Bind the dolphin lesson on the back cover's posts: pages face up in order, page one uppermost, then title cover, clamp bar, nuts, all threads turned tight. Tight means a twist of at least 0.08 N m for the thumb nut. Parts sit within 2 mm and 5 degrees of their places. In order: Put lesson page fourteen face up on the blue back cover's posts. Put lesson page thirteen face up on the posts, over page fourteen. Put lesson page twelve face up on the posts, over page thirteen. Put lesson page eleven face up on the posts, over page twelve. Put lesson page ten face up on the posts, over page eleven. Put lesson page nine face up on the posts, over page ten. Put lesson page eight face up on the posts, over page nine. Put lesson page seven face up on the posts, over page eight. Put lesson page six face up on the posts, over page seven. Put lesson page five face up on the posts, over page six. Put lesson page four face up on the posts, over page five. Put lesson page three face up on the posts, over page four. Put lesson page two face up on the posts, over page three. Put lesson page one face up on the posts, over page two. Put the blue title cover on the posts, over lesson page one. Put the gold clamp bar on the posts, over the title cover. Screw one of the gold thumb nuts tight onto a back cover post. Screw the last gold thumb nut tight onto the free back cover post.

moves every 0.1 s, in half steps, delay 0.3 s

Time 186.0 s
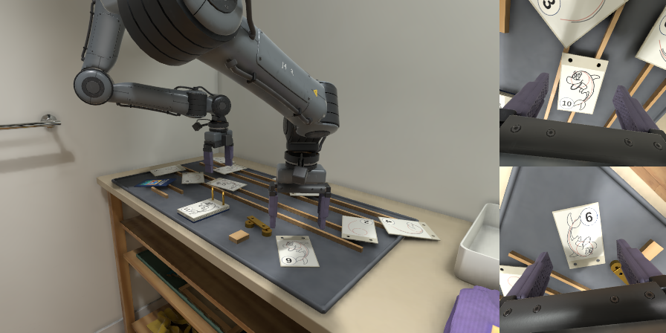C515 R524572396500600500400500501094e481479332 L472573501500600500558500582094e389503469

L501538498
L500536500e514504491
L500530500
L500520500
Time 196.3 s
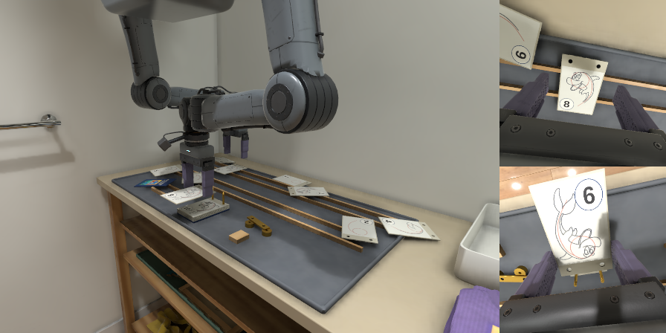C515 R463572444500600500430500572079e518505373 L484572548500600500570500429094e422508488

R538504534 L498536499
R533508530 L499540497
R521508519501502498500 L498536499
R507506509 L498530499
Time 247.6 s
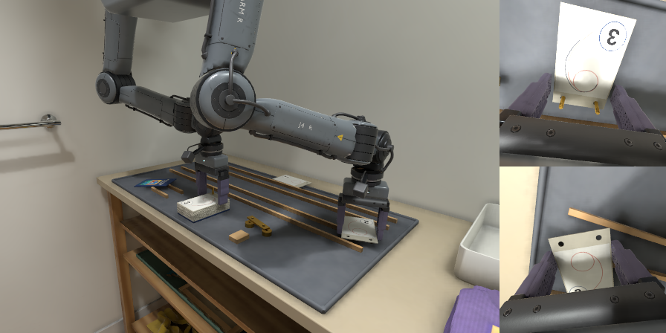C515 R565584411500600500405500530079e486506379 L472579451500600500430500572087e393504492

R465454546500452500500 L510470579500518500500
R453478555500442500500 L508486595500522500500
R445492554500438500500 L502496600500526500500
R443498553501438503500 L496498599500528500500
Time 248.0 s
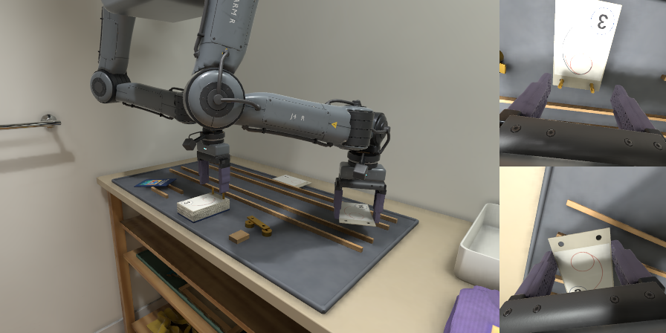C515 R561573416500600500401500513079e480505382 L473571460500600500435500576087e387503488

R440502549501438503500 L482498600502532501500
R436502548500438500500 L470500598502534501500
R432500542500438500500 L453502587503534499500
R431500540502438501500 L437502574503536499500
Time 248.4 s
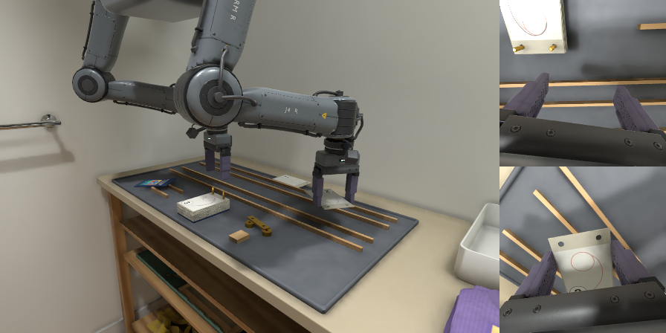C515 R549571428500600500406500466079e481504374 L472570482500600499452501588094e384502474

R425500539501438503500 L418502560502536501500e489486451
R422500534499438502500 L410504544500534500500e483482455
R421500531500438500500 L405506529500532500500e466474467
R417502526502438501500 L402508515502530501500e449464482
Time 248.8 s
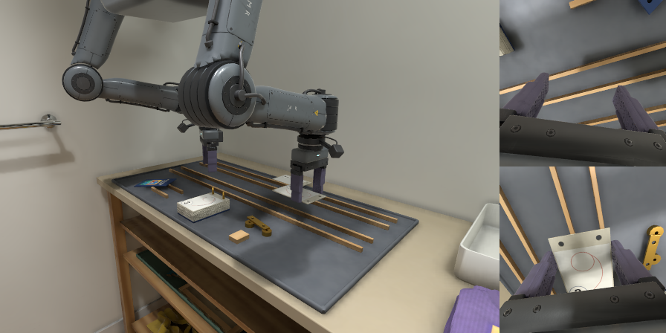C515 R533571437500600500433500426079e488503366 L460570500500600500478500598094e382499461

R413502524501438503500 L399506506502528501500e427456499
R410502523499438502500 L397504499500524500500e412444515
R406502521500438500500 L400504493499522502500e406432526
R404502514500438500500 L410504488500520500500e414426522
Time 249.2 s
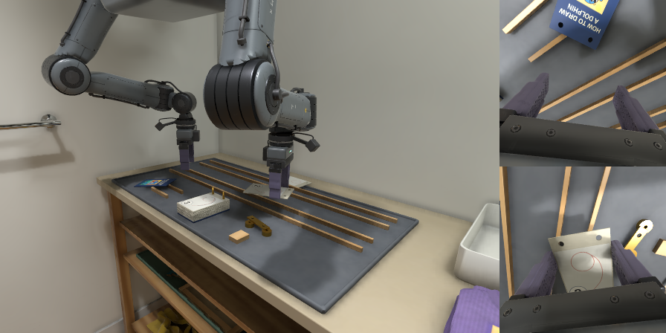C515 R512571444500600500482500402079e499503362 L436572505500600500505500600094e371492456

R402502509499438502500 L434502487500514500500
R398502507499438502500 L456500491500508500500
R399500506499440502500 L480500496500504500500
R404500503499446502500
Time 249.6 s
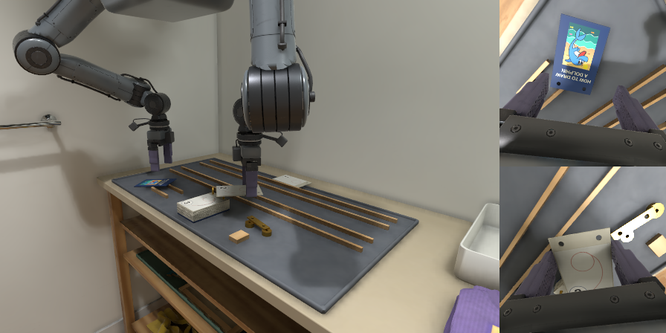C515 R490572447501600500530500405079e510505367 L416572502500600500520500598094e353477460

R426500501502460501500
R455500500500474500500
R481500499499488502500
hold
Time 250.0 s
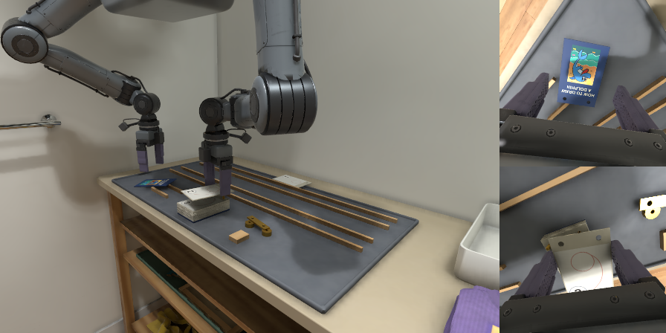C515 R470572448501600500566500425079e512507377 L413572502500600500522500598094e351475461

R500500500
hold
R501500503
R510500508
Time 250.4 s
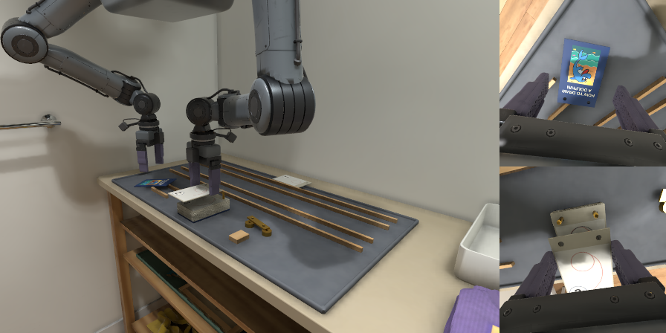C515 R467572447500600500570500428079e511507378 L413572502500600500522500598094e351475461

R520500514
R521504517
R518506515
R513506511
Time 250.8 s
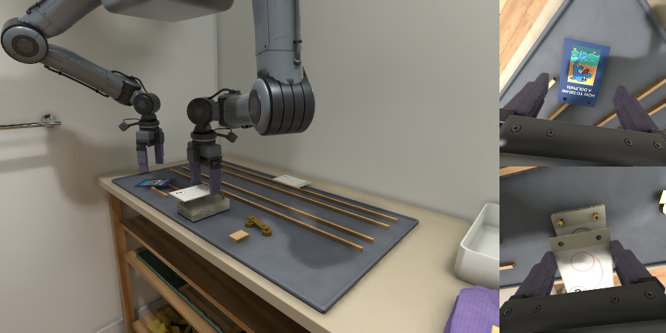C515 R470572449500600500569500428079e510507379 L413572502500600500522500598094e351475461

R505508504
R500510500
R500512500
R500518500
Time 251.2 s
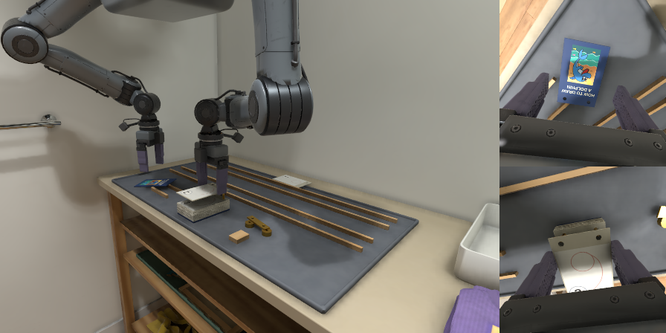C515 R472573451500600500569500428079e512507380 L413572502500600500522500598094e351475461

R500520500
R502512501
hold
R500500500
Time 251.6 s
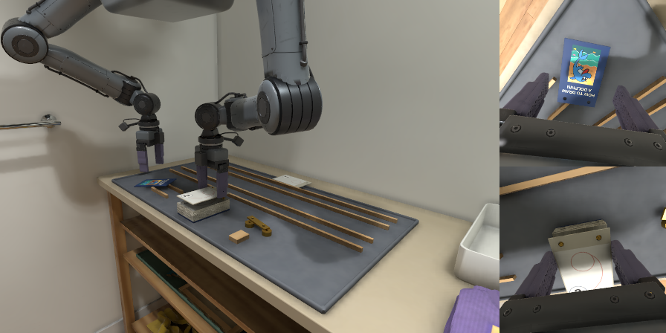C515 R472577451500600500570500428079e517507384 L413572502500600500522500598094e351475461

hold
R500502500
R500508500
R500514500500498500510
R500510500500498500508
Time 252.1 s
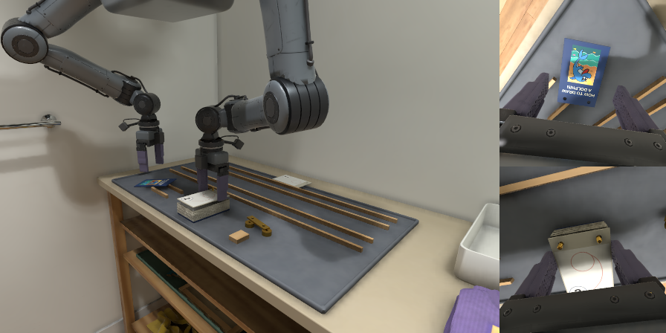C515 R472578452500600500569500428079e518507384 L413572502500600500522500598094e351475461

R500504500500500500500
hold
hold
hold
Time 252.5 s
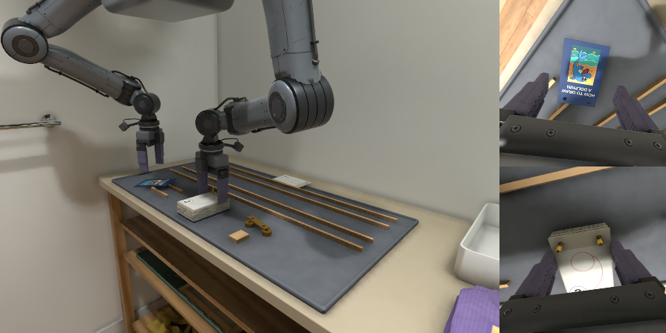C515 R472580452500600500570500428089e520507386 L413572502500600500522500598094e351475461

hold
hold
R500482500
R503466503500502500500
R519458518500514500500
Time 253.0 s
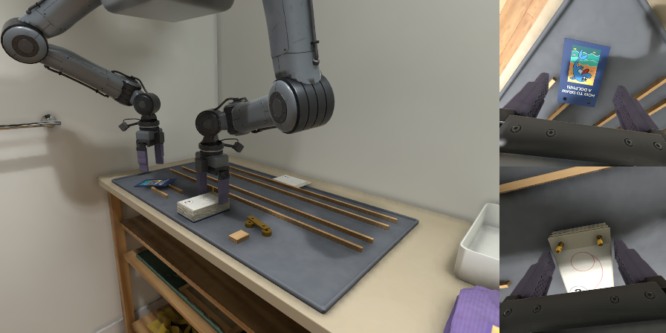C515 R472580452500600500570500428087e520507386 L413572502500600500522500598094e351475461

R544458535500528500507
R565474547500540500500
R579490557499548497500
R585496563499552497500
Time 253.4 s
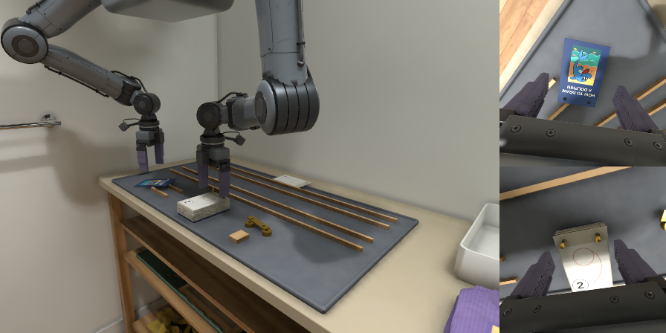C515 R477571456499600500562501421087e506508380 L413572502500600500522500598094e351475461

R582498564501552498500
R581500562501550498500
R584500561500550500500
R583500563502552501500
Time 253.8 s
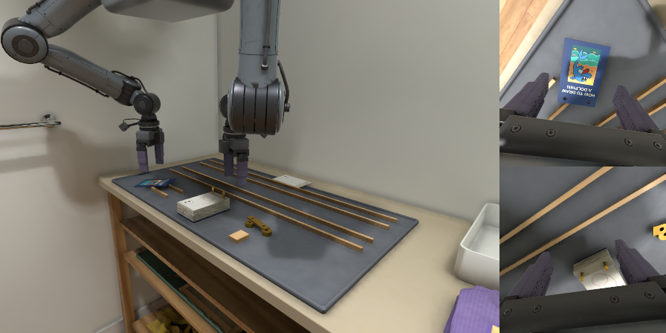C515 R495570469500600499527500404094e500508387 L413572502500600500522500598094e351475461

R580500564501552498500
R581502562501550498500
R581504562501550498500
R582506560501550498500
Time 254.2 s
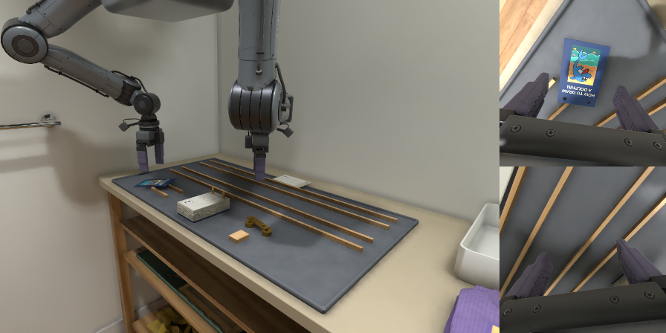C515 R513570483499600499487499401094e504508399 L413572502500600500522500598094e351475461

R582506560501550498500
R580506559500550500500
R575504555500546500500
R556502543503534499500
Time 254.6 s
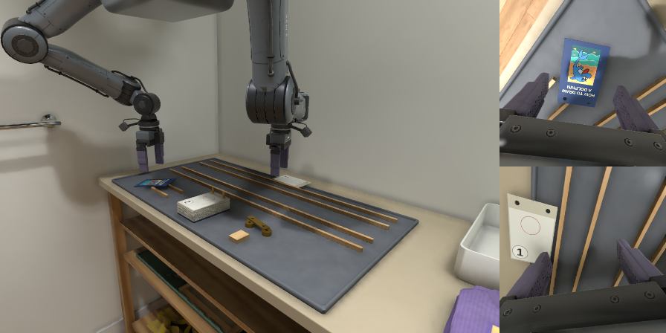C515 R529572495500600499455499411094e513505413 L413572502500600500522500598094e351475461

R535502526503522499500
R515502510501510498500
hold
R500498500500500500500
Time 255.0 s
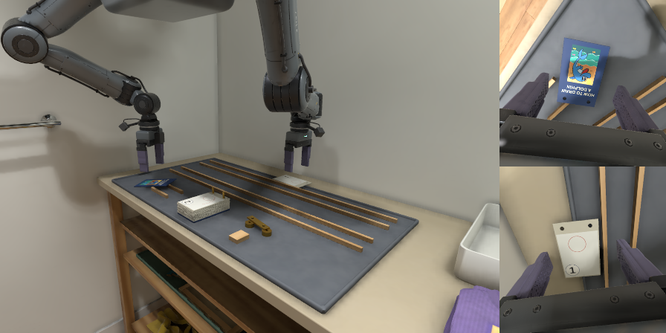C515 R543572506499600500429500429094e520501423 L414572502500600500522500598094e351475461

hold
R500500500
R500504500
R499516497
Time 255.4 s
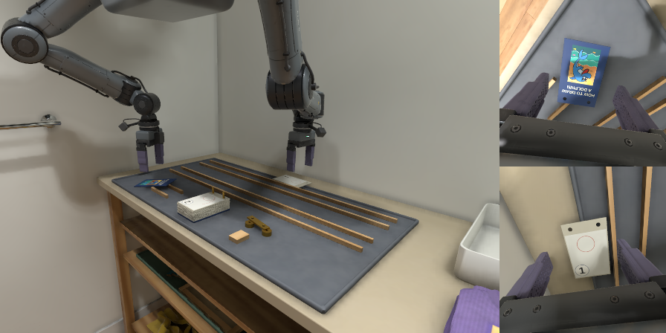C515 R544572507500600500428500431094e520501424 L413572502500600500522500598094e351475461

R498530495
R496540494498502499500
R495542496
R496538499 L500500500
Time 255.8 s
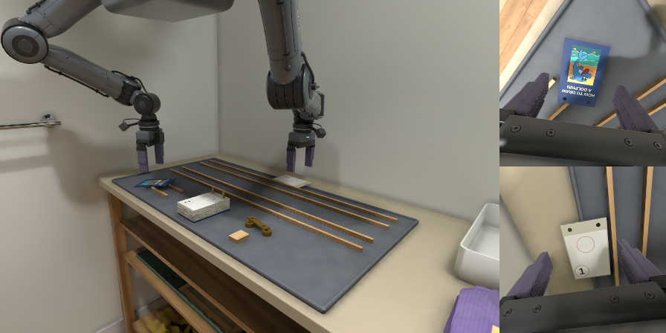C515 R544576506500600500428500431094e521501423 L413572502500600500522500598094e351475461

R499532497
R500522500
R500514500
R500510500
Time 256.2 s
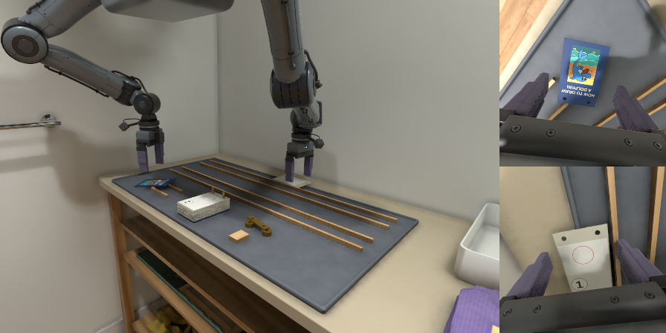C515 R543584506500600499427499432094e523499425 L413572502500600500522500598094e351475461

R498510499502500501477
hold
hold
hold
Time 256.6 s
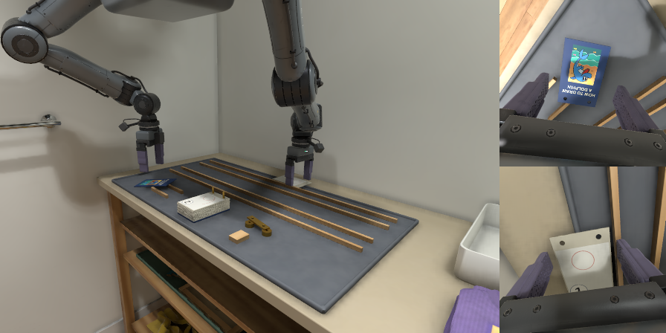C515 R543586506499600498427498431094e523499426 L414572502500600500522500598094e351475461

hold
R507508505
hold
hold
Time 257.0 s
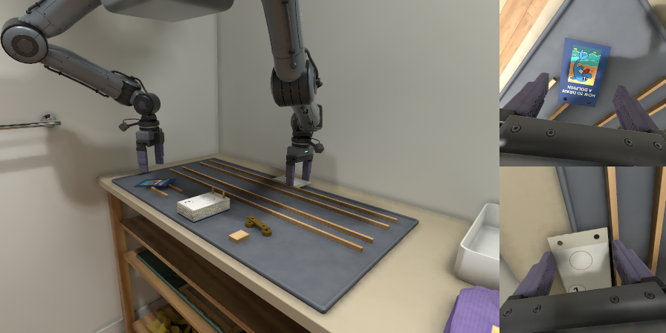C515 R542586505497600498428496431073e523499426 L413573501500600500522500598094e351475461

R508486507504502495515
R508464507504502495520
R504448501504500495500
R501444498
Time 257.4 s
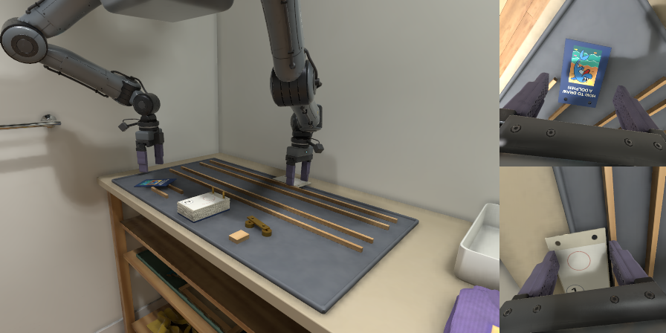C515 R543584506498600498427497432071e523499426 L413573502500600500522500598094e351475461

R500458500
R501476503
R500492500
hold
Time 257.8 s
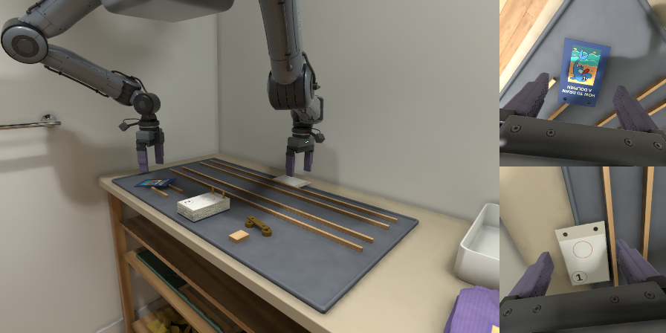C515 R543574506500600500427499432093e520501423 L413572502500600500522500598094e351475461

hold
R500500500
R500502500
R501516496
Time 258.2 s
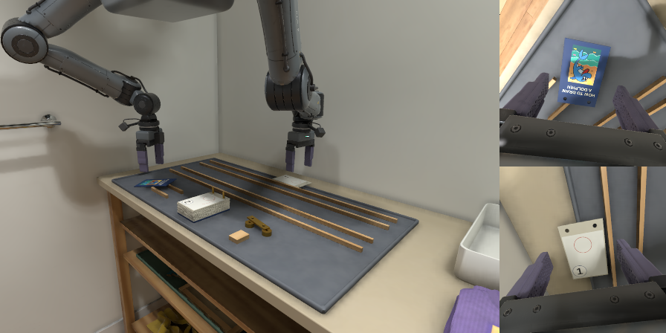C515 R543572506500600500427499432093e520501422 L413572502500600500522500598094e351475461

R504530495
R504538495
R503542497
R503540497
R501532498
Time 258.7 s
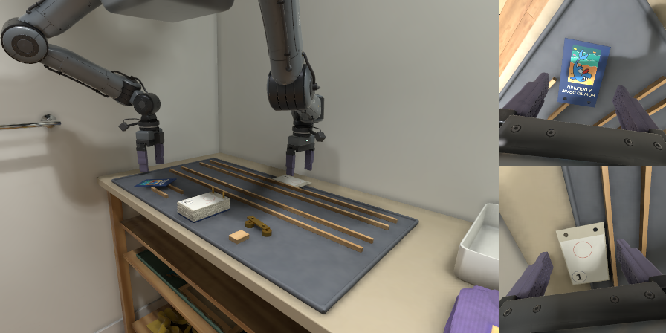C515 R544578505500600499427499432093e522501423 L413572502500600500522500598094e351475461

R501522498
R500514500
R500510500
R500510500500500500477
